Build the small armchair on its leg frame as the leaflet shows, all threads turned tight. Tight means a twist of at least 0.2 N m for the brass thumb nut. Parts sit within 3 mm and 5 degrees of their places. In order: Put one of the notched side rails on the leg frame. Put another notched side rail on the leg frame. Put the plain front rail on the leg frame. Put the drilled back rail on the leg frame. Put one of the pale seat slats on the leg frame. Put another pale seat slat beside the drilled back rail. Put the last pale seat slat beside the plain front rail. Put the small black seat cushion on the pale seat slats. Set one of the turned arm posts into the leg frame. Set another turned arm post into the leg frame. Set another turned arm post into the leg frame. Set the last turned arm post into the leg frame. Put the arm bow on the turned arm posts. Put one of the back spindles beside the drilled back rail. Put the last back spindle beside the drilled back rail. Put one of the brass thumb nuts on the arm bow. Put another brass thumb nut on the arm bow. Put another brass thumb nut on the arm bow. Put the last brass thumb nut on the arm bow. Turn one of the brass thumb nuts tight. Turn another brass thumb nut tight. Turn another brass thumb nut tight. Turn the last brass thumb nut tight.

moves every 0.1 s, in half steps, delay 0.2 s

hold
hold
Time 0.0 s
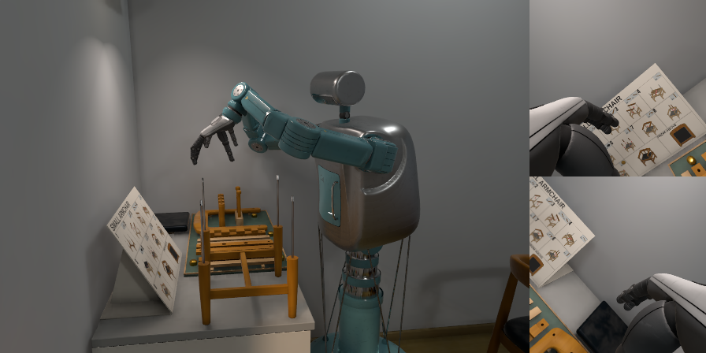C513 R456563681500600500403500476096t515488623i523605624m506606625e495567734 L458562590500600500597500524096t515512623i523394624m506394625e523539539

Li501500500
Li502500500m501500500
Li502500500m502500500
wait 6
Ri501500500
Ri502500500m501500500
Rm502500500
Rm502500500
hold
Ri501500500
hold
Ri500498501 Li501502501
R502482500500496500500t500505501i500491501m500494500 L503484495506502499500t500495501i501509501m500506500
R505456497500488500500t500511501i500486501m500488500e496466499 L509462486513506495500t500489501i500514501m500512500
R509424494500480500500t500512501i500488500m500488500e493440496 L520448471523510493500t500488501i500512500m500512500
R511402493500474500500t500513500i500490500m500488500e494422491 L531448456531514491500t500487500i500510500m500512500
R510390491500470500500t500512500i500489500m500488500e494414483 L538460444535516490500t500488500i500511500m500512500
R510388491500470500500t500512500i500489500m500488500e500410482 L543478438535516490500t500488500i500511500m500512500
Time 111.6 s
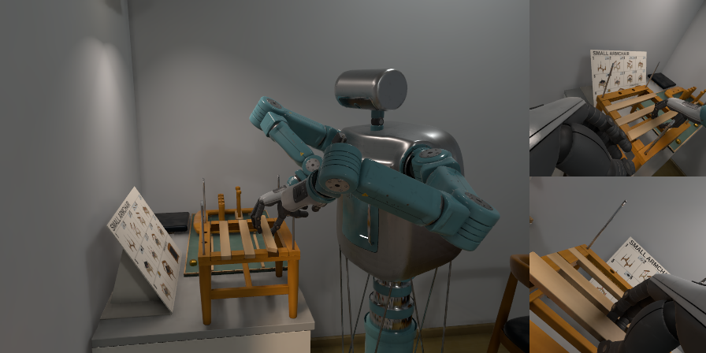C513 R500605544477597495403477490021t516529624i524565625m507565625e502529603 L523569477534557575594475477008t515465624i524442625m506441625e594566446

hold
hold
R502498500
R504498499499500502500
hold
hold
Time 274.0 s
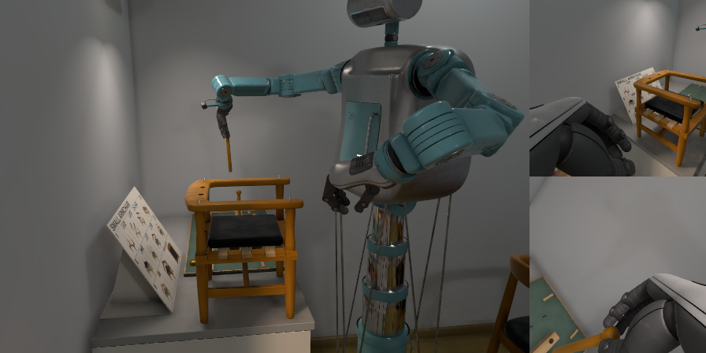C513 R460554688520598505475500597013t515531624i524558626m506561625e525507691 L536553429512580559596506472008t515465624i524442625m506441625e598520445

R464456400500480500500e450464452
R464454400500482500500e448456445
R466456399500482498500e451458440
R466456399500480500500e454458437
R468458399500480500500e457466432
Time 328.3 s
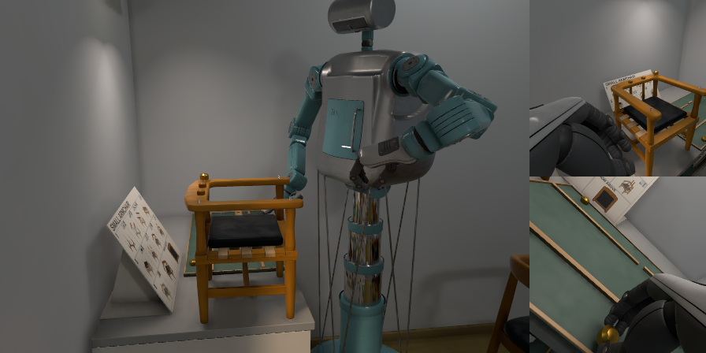C513 R505646664501600500400501492018t515527624i524560625m507559625e538554725 L554553470502580561599506488008t515465624i524442625m506441625e613520495

R506418429500486500500t501515496e483504488
R504418421500486500500e482514476
R505418419500486500500e480522468
R505418419500486500500
R506418421500486500500
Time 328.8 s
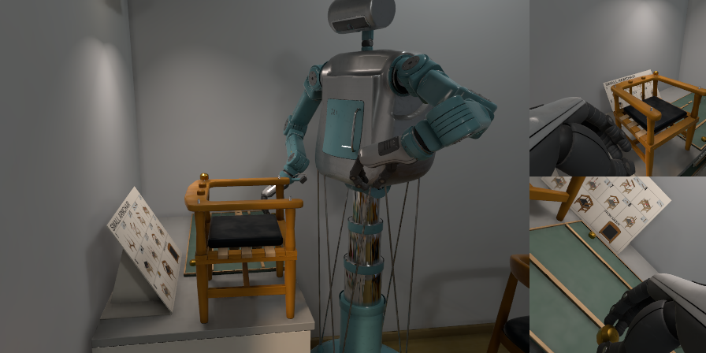C513 R507625650501600500401501483018t515527625i524560625m507559625e533553724 L554553470502580560599506488008t515465624i524442625m506441625e613520495

R504418421500486500500
R504418421500484500500
R503418419500484498500e469526421
R506418421500486498500e465522412
R506418421500486500500
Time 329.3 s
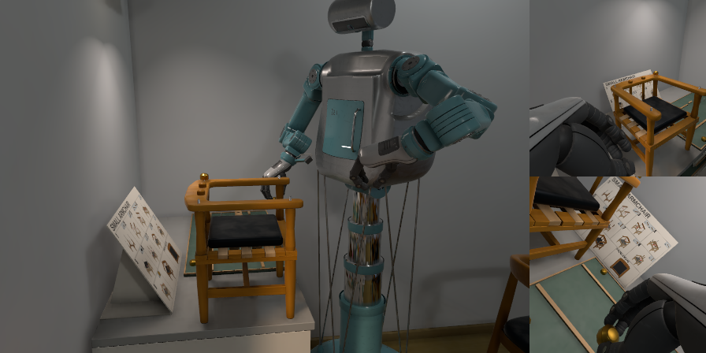C513 R508603629501600500404501471018t515527625i524560625m507559625e528561709 L554553470502580560599506488008t515465624i524442625m506441625e613520495

R506418421500486500500
R503418419500486500500
R504422421500486500500
R505432427498486500500m499492496e453472404
R505442433498488500500e408430425
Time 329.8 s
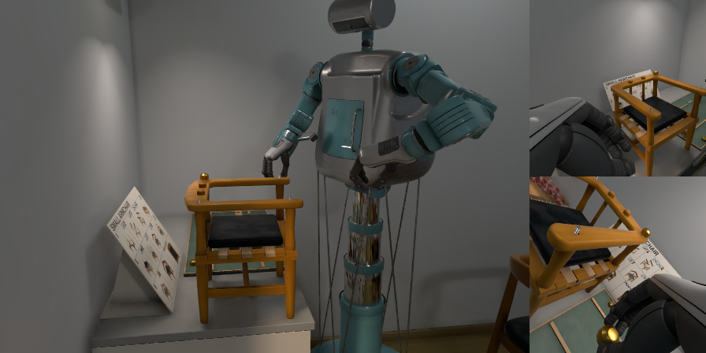C513 R509582608501600500409501458018t515527625i524560625m507559625e519565683 L554553470502580560599506488008t515465624i524442625m506441625e613520495

R503448436500490500500e399408431
R500454424500490500500e431416424
R504464413500488498500e459430423
R507488424500488498500e476448444
R504510448e487468470
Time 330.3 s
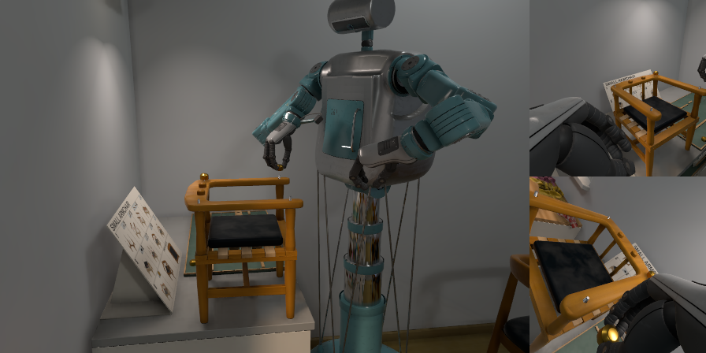C513 R510566589500600500414500449017t515527625i524560625m506559625e502549661 L554553470502580560599506488008t515465624i524442625m506441625e613520495

R501516477e493488489
R499506494498498500500
Rt500512497m500493497
Rt500510498i499496499m500494498
hold
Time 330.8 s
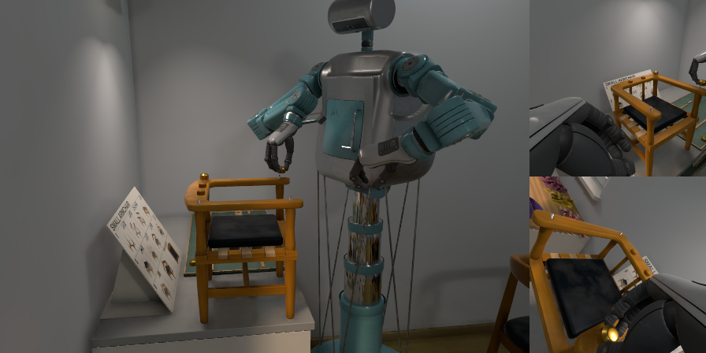C513 R511567577501600500417501444017t515527625i524560625m506559625e498541652 L554553470502580560599506488008t515465624i524442625m506441625e613520495

R498502499500500498500
R493506496497500497500m500494497e496494507
R491508496e494492508
Re495494505
R498502500
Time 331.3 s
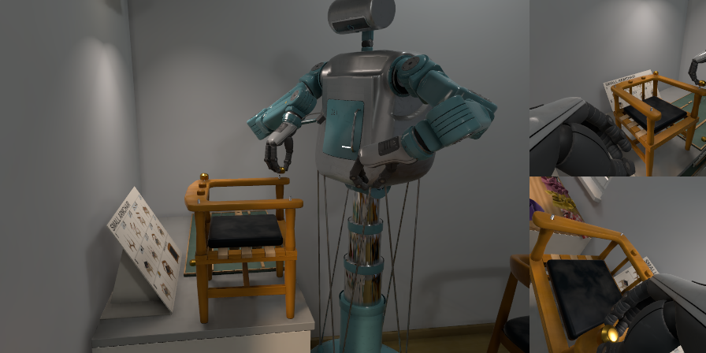C513 R511567576502600499417501444018t515526625i524560625m506559625e498541653 L554553470502580560599506488008t515465624i524442625m506441625e613520495

R500504500e494492501
R500508500e494492501
R500510500e497498503
hold
hold
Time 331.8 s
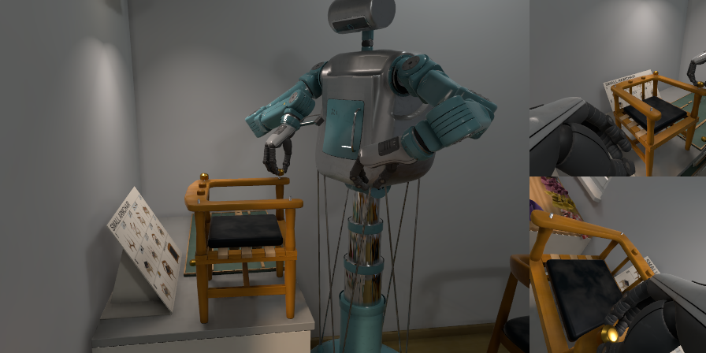C513 R510568576502600499418501443018t515526625i524560625m507559625e496539654 L554553470502580561599506488008t515465624i524442625m506441625e613520495

hold
hold
hold
R502502500
hold
hold
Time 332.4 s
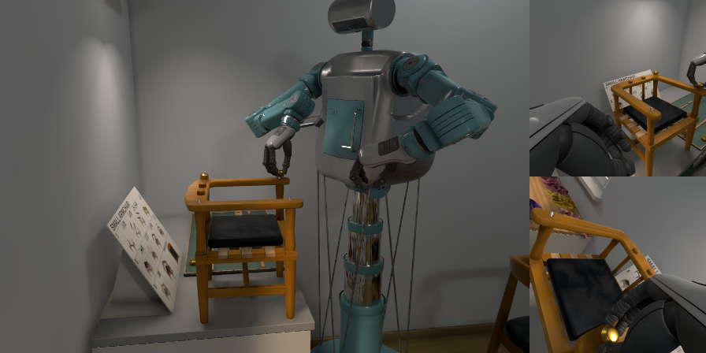C513 R510569576502600499417501444018t515526625i524560625m507559625e496539654 L554553470502580560599506488008t515465624i524442625m506441625e613520495

hold
R502502500
R502504500t501508498i499497499m499495498
Rt500503500i500499500m500498500
Rt500499500i500501500m500501500
Rt500498500i500501500
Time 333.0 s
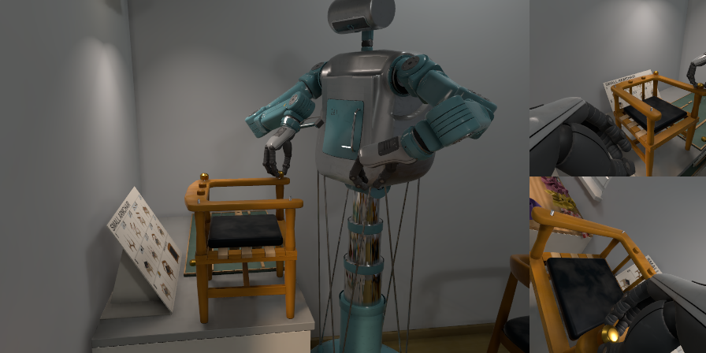C513 R510570576502600499417501444018t514527625i524560625m506560625e496539654 L554553470502580560599506488008t515465624i524442625m506441625e613520495

Rt501498500i500502500m500502500
Rt501498500i500502500
Rt501495500i500507500m500507500
Rt500496500i500508500m500511499
Rt500499500m500509499
Rm500503500
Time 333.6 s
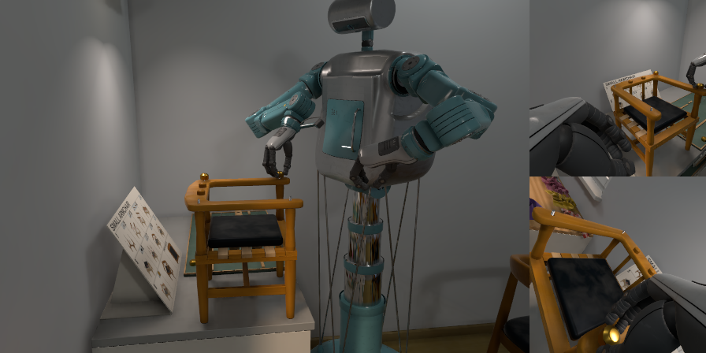C513 R510570576502600499418501443026t515523625i524564626m506564626e496540654 L554553470502580560599506488008t515465624i524442625m506441625e613520495

Rt500502500
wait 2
R500498500
R500492500
R501472504e491482496
R501456514500498500500t500499500i500501500m500501500e476460502
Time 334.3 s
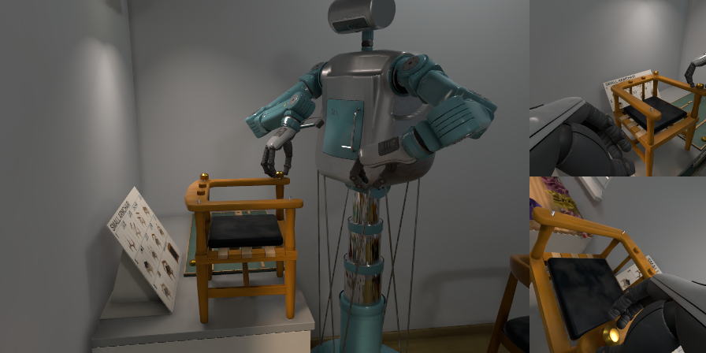C513 R510570576502600499417501444033t515523625i524570626m506571625e496540654 L554553470502580560599506488008t515465624i524442625m506441625e613520495

R505460546500490500500e469466534
R507482581500482500500e472486574
R508516595500476500500e482506605
R509548588500472500500e495514616
R507578566502470500500e507520607
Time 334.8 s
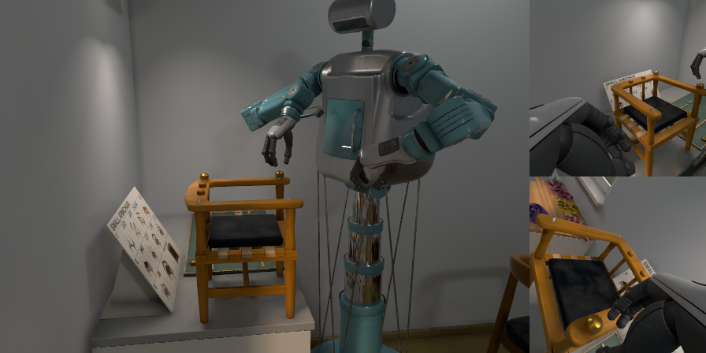C513 R511562585502600498422501438035t515522625i524571626m506572625e491534661 L554554470502580561599506488008t515465624i524442625m506441625e613520495

R506594542500472500500e517522590
R504606524500472502500e521522571
R502610516500474502500
R501610512500476500500
R502610508500476500500
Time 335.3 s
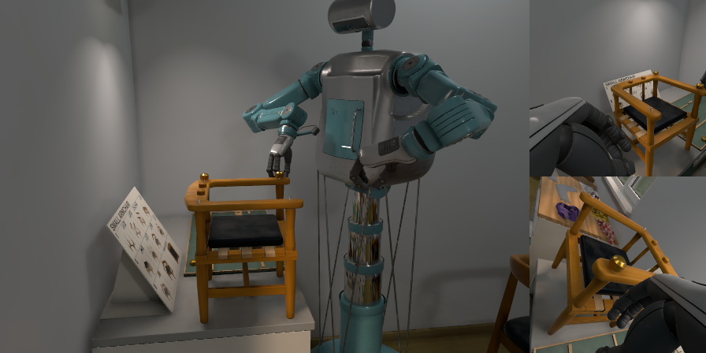C513 R513582601502600499440500420035t515522625i524571626m506572625e493539686 L554553470502580561599507488008t515465624i524442625m506441625e613520495

R501610506500476500500e518520514
R501610504498476500500e515520505
R499608504498476500500e516522498
R501608506500476500500e519526492
R501608506500478500500e519526483
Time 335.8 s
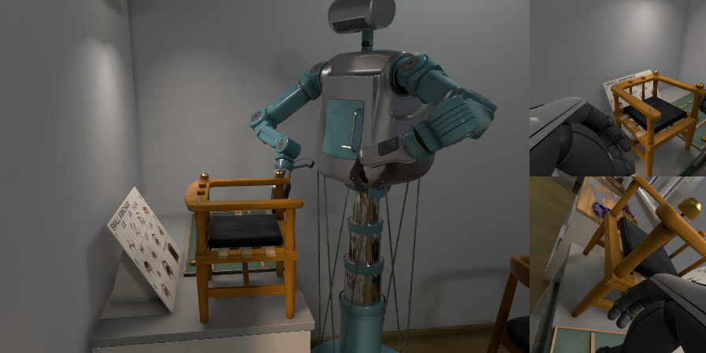C513 R513612603501600500459500409035t515522625i524571626m506572625e498545692 L554553470502580560599506488008t515465624i524442625m506441625e613520495

R501606506498478500500e519528477
R501588504499480502500e519524475
R500566502500486502500e515520478
R500536502500492500500e509512486
R500514502e503504497
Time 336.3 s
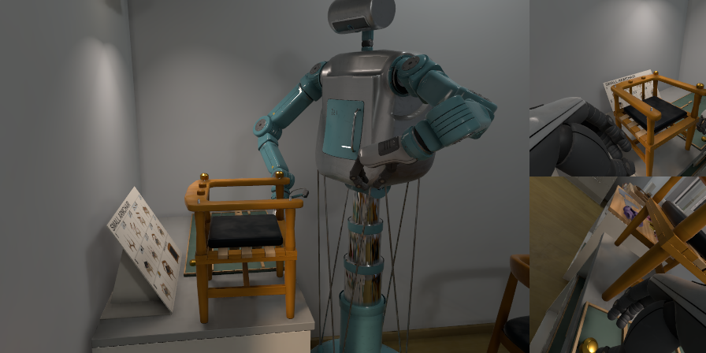C513 R513639604500600500478500402035t515522625i524571626m506572625e503551688 L554553470502580560599506488008t515465624i524442625m506441625e613520495

hold
hold
hold
hold
R498514499
R498530499500502502500
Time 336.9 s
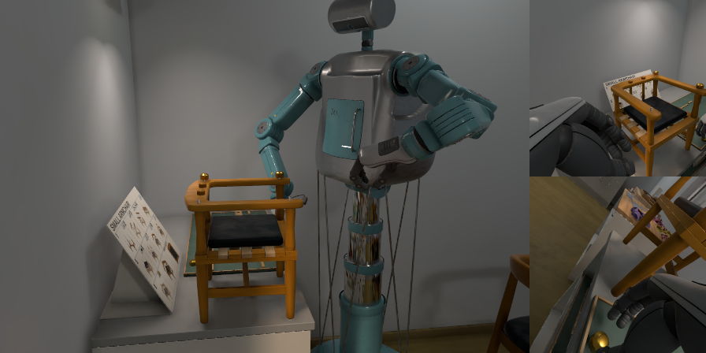C513 R513644605500600500482500402035t515522625i524571626m506572625e504553686 L554553470502580560599506488008t515465624i524442625m506441625e613520495

R498536499
R498532500
R498520500
hold
hold
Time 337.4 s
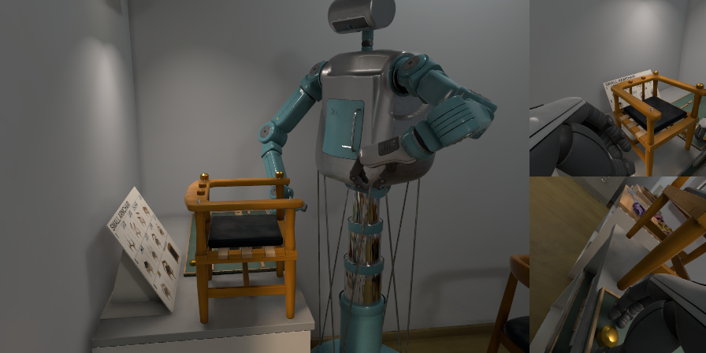C513 R513651604500600500481500402035t515522625i524571626m506572625e508556684 L554553470502580560599506488008t515465624i524442625m506441625e613520495

R500500500t500505500i500496500m500497500
Rt500507500i500494500m500495500
Rt500507500i500494500m500495500
Rt500507500i499494500m500495500
Rt500506500i500494500m500495500
Rt500507499i500494500m500495500
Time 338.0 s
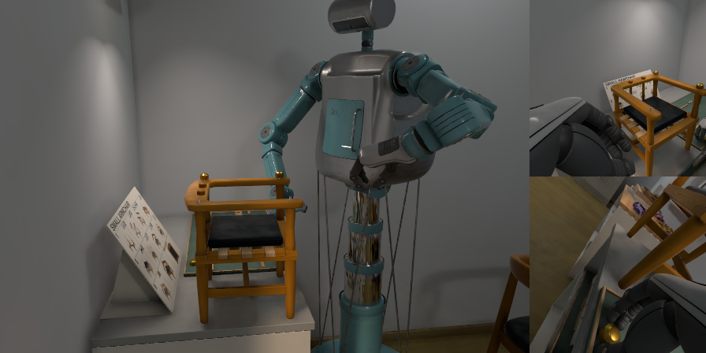C513 R513651604500600500481500402027t515526625i524567626m506568626e508557683 L554553470502580560599506488008t515465624i524442625m506441625e613520495

Rt501505498i500498499m500498499
Rt501510497i499497498m500497498
Rt501514496i498494498m500495498
Rt501515496i498493498m500493498
hold
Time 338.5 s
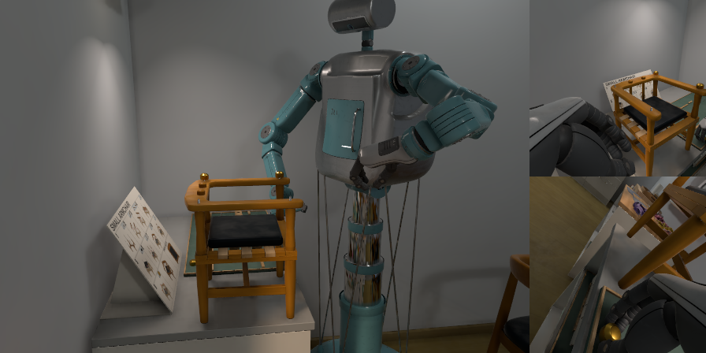C513 R513651604500600500481500402019t515530625i524563626m506565625e508557683 L554553470502580560599506488008t515465624i524442625m506441625e613520495

Rm499493497
hold
hold
R500472500
R500440502
